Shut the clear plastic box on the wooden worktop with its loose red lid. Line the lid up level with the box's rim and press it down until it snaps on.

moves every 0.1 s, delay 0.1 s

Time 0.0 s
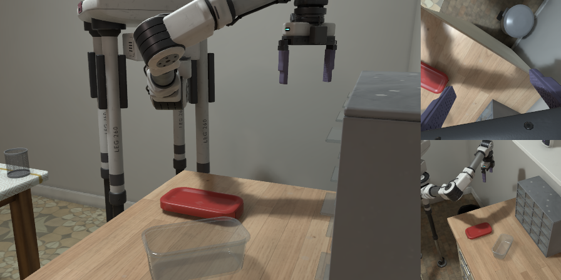C515 R554522475499600500593500538110e472498464

hold
R498500499500503500500
R494500496500508500500
R488500493500513500500
R483501490500517500500
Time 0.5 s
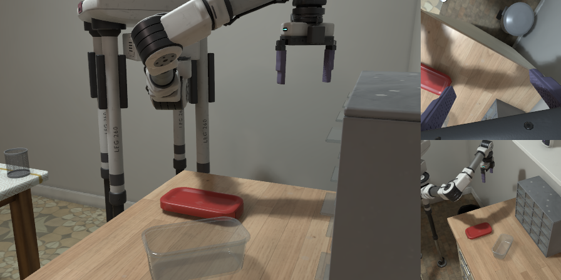C515 R552522474499600500596501528110e469497465

R480502489500519500500
R479502488500520500500
R479503487500520500500
R479504486500519500500
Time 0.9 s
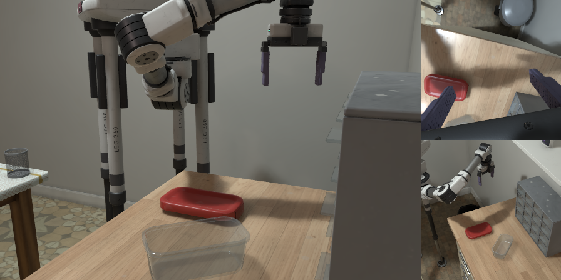C515 R543523468500600500600500499110e459497466

R478505487500519500500
R478506487500520500500
R479507487500520500500
R480507488500520500500
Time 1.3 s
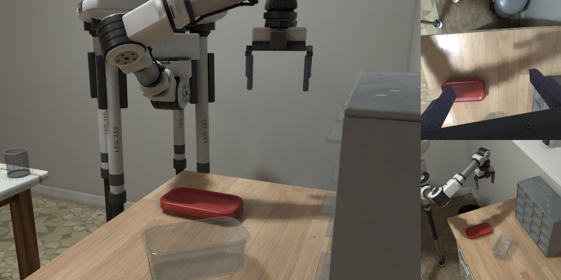C515 R534525463500600500595500470110e449497467

R479508488500520500500
R479509488500519500500
R480510487500519500500
R480510487500520500500
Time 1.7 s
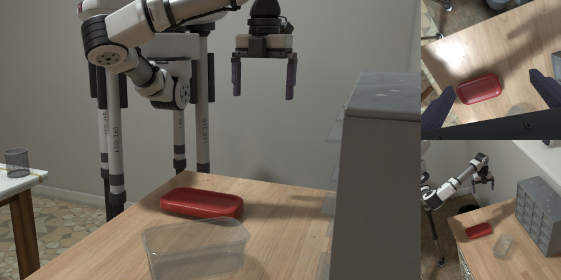C515 R525529458500600500583500444110e440497470

R480511488500520500500
R481512489500519500500
R481513489500519500500e482499509
R482513489500520500500
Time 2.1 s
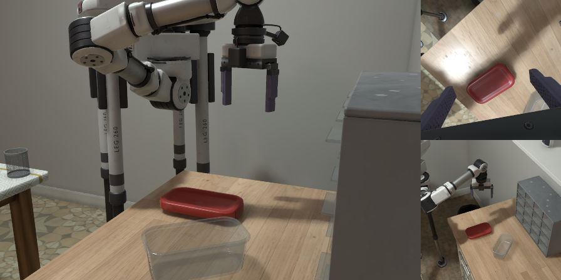C515 R517534453500600500563500423110e431498473

R482513489500520500500
R483515489500519500500
R483516489500519500500
R483516490500520500500
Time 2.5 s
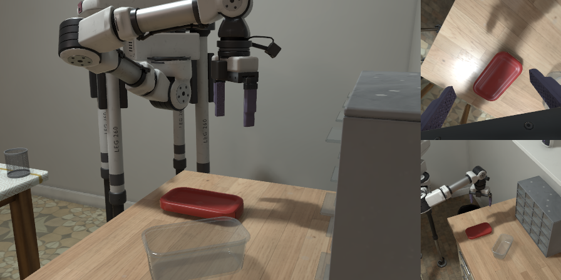C515 R509540448500600500538500408110e425499477

R484517491500520500500
R485518491500520500500
R486519491500519500500
R487520491499519500500
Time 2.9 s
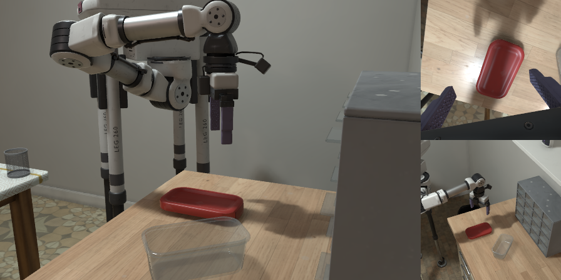C515 R502548444500600501510500400110e420500479

R488521493499520500500e490517499
R489522494500520500500e491521497
R492522495500519500500
R494521496500519500500
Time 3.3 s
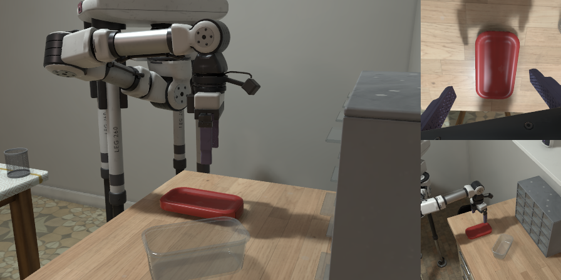C515 R498557442500600500481500402110e416506479

R496517498500517500500
R498512499500513500500
R500507499500508500500
hold
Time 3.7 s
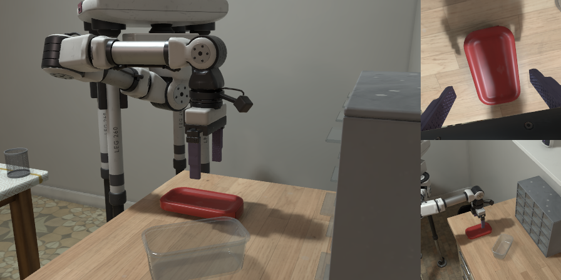C515 R497563441500600500461500408110e415506480

hold
R500501500
R497508500
R494516500
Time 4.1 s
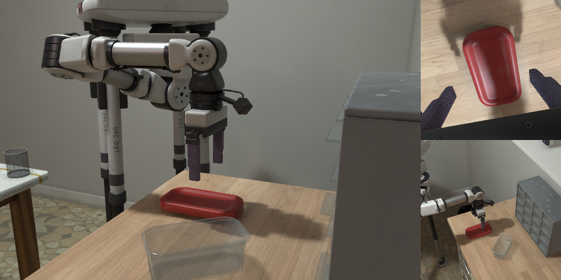C515 R497564441500600500461500408110e415507480

R493524500
R494529500
R496529499
R498526500
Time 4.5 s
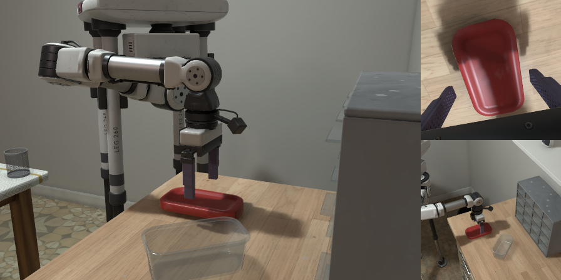C515 R494576441500600500461500408110e413512480

R499521500
R500516500
R500511500
R500506499
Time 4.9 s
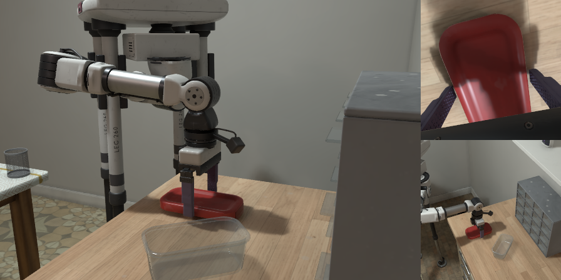C515 R494583441500600500461500408110e412516479

hold
R500501500
R500500501500500500460
R500500500500500500460
R500500500500500500460
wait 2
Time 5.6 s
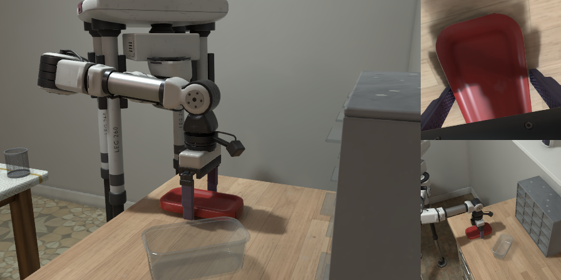C515 R494584441500600500461500408110e412516479

hold
hold
R500500500500500500460
R500500500500500500490
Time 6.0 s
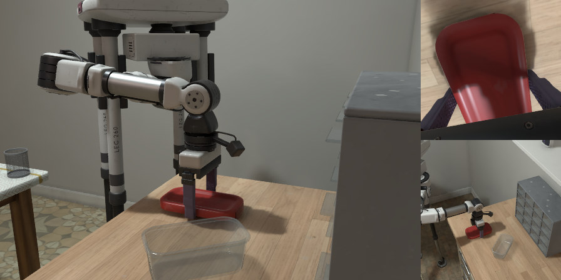C515 R494584441500600500461500408097e412516479

R500500500500500500490
R500500500500500500490
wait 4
R500490499500498500500
R500480496500496500500
R499470486500491501500
R499465476500486502500
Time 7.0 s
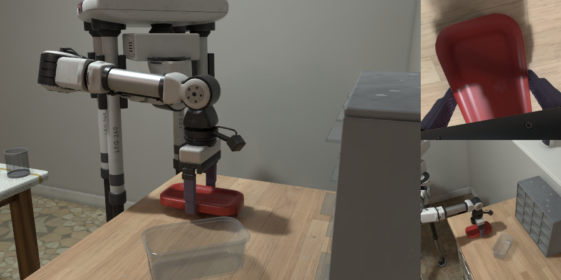C515 R494578440500600500465500406097e413513479

R500467464500484502500
R500474456500484502500
R500481451500484502500
R500486448499483503500
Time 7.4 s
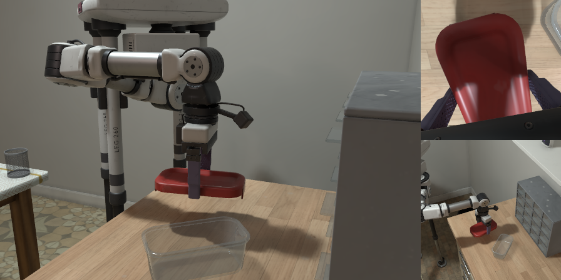C515 R494565424497600500488500401097e422510473

R499491447499483503500
R499495447499484502500
R499500450499484502500
R500502456499484502500
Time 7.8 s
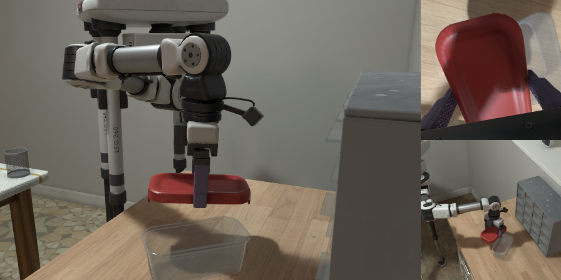C515 R493562401494600499512500401097e436512466

R500505467499487502500
R500506478499491502500
R499504489499495501500
R500502496
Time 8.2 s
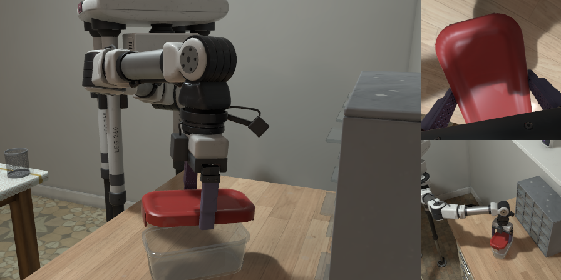C515 R493564389492600498529500404097e444514462

hold
R500500500
R500501500
R499506499498500499500
R499511499496500499500
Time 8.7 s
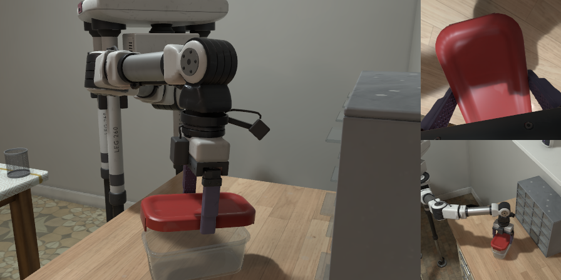C515 R493564388492600497530500405097e443515462

R499511499496500499500
R499508499497500499500
R497504499498500499500
R496502499498500498500
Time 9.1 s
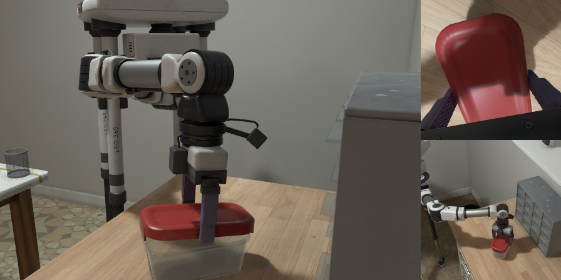C515 R492568388493599492530494405097e439516463

R497502499497500495500
R498504499496500493500
R500505499497499493500
R501504499498499495500
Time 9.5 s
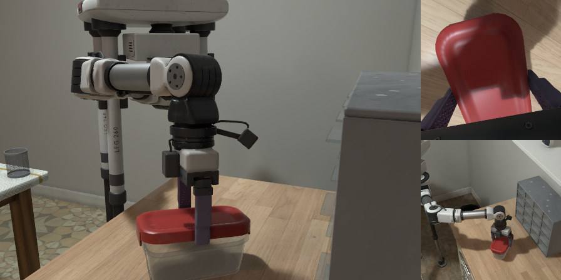C515 R491570388501599487529488405097e433518465

R501503497499500497500
R501502496500500499500
R501502497504500501500
R501504498508500503500
